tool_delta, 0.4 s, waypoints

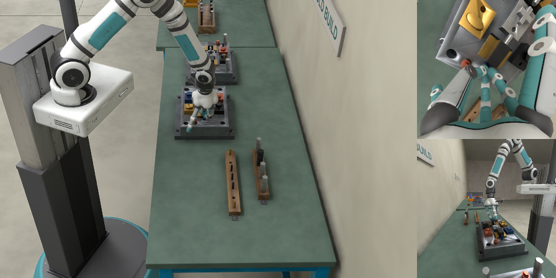R -2 1205 1606, -1 97 26, 96 8 -28, 1, tips 0 -7 147, 106 -34 135, 7 5 150, -8 6 149, -105 -34 136. Base. Camera 2164, 1 64 77, 100 -1 0

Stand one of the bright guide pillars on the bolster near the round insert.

R506498469500499500520t500488499i507498494m505510497r496510498l494498495 B500499500
